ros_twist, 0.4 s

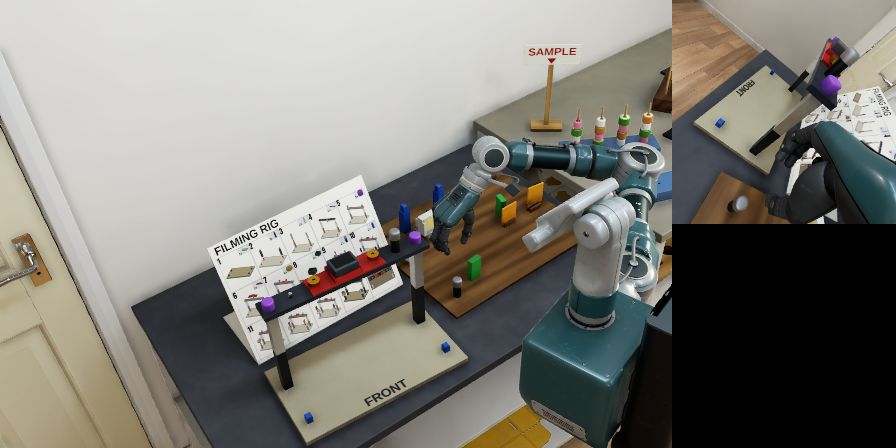R 455 -174 951, 1 4 -100, 29 96 4, 38, tips 15 20 125, 24 73 126, 7 74 126, -10 40 66, -22 39 59. Base. Camera -286 852 2085, 57 -52 -64, -73 -67 -11

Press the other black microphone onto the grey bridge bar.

twist: {linear: {x: 0.005, y: -0.031, z: -0.191}, angular: {x: 0.01, y: -0.02, z: 0.05}}
gripper: {position: 0.038}
thumb: {thumb_x: 0.000, thumb_y: 0.000, thumb_z: 0.000}
index: {index_x: 0.000, index_y: 0.000, index_z: 0.000}
middle: {middle_x: 0.000, middle_y: 0.000, middle_z: 0.000}
ring: {ring_x: 0.000, ring_y: 0.000, ring_z: 0.000}
little: {little_x: 0.000, little_y: 0.000, little_z: 0.000}
cmd_vel: {linear: {x: 0.000, y: 0.000}, angular: {z: 0.000}}
